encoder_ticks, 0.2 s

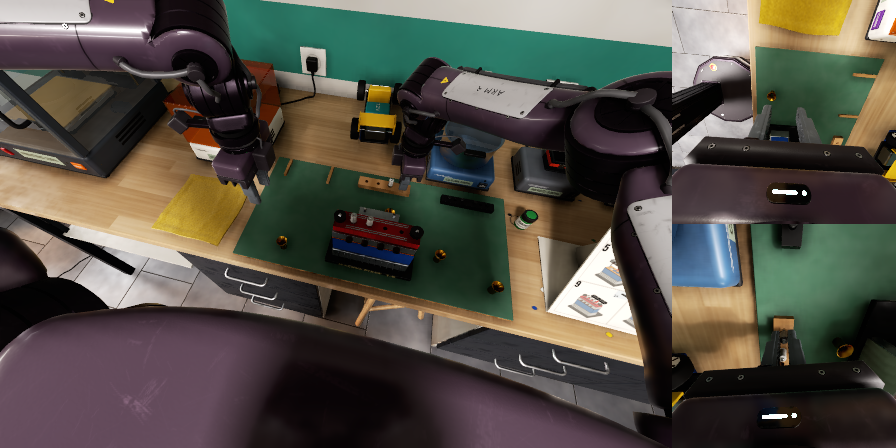R joints 96 -1 -126 51 -64 27 50, 604 -42 806, 0 0 -100, -99 -13 0, 11. L joints 132 55 -126 124 -77 19 64, 400 240 946, 0 0 -100, 100 0 0, 35. Torso joints 664. Base. Camera 122 18 1359, 50 12 -86, 24 -97 0
3143,2031,617,2631,1320,2350,2614,11,3552,2673,619,3464,1167,2260,2778,35,664,0,0,2048

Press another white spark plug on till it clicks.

3172,2044,632,2657,1299,2354,2616,0,3552,2673,619,3465,1167,2259,2778,35,664,0,0,2048
